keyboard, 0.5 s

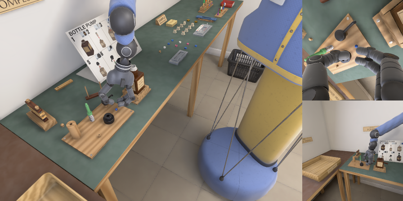R -179 591 600, -29 94 -15, 91 32 26, 14, tips 0 -19 158, 15 17 160, -15 17 160. Base. Camera 651, -2 69 72, 100 3 0

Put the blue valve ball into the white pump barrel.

> f6 e1 l1 x1
